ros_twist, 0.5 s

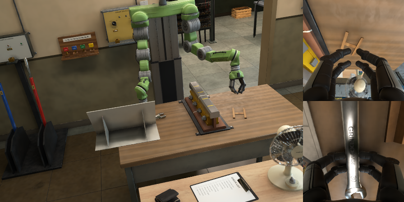R 516 -290 -1, 0 -1 -100, -100 2 0, 25, tips 18 -22 130, 18 19 130, -18 20 130, -18 -22 129. L 596 371 141, 34 0 -94, -1 100 0, 11, tips 18 14 147, 18 -14 147, -18 -14 146, -18 14 147. Base. Camera 2238 -388 1099, -87 8 -48, 16 98 -12

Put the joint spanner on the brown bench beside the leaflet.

right_twist: {linear: {x: 0.000, y: 0.002, z: -0.002}, angular: {x: 0.00, y: 0.00, z: 0.00}}
right_gripper: {position: 0.030}
right_thumb: {thumb_x: -0.001, thumb_y: -0.034, thumb_z: 0.013}
right_index: {index_x: 0.002, index_y: 0.044, index_z: 0.022}
right_middle: {middle_x: 0.002, middle_y: 0.049, middle_z: 0.026}
right_ring: {ring_x: 0.002, ring_y: -0.053, ring_z: 0.026}
left_twist: {linear: {x: 0.000, y: 0.000, z: 0.000}, angular: {x: 0.00, y: 0.00, z: 0.00}}
left_gripper: {position: 0.011}
left_thumb: {thumb_x: 0.000, thumb_y: 0.000, thumb_z: 0.000}
left_index: {index_x: 0.000, index_y: 0.000, index_z: 0.000}
left_middle: {middle_x: 0.000, middle_y: 0.000, middle_z: 0.000}
left_ring: {ring_x: 0.000, ring_y: 0.000, ring_z: 0.000}
cmd_vel: {linear: {x: 0.000, y: 0.000}, angular: {z: 0.000}}
